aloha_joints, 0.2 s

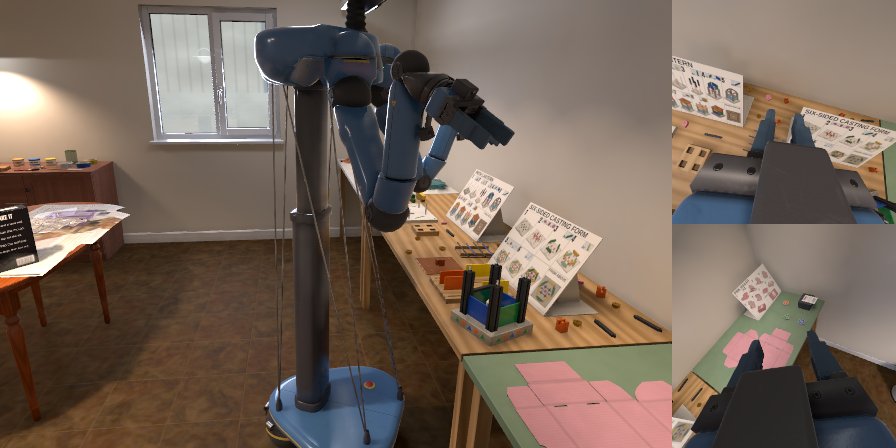R joints 54 41 132 21 -113 -3, 449 -591 1431, 75 -45 -49, -51 -86 1, 64. L joints 30 20 142 0 -112 0, 481 447 1296, 66 38 -65, 50 -87 0, 26. Torso joints 815. Base. Camera 429 -1400 1523, -29 90 -31, 95 31 1
[0.526, 0.347, 2.474, 0.003, -1.956, -0.001, 0.28, 0.936, 0.717, 2.303, 0.371, -1.973, -0.058, 0.68, 0.815, 0.000, 0.000, 0.000]

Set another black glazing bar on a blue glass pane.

[0.525, 0.347, 2.473, 0.002, -1.955, 0.001, 0.28, 0.935, 0.717, 2.303, 0.370, -1.973, -0.059, 0.68, 0.815, 0.000, 0.000, 0.003]
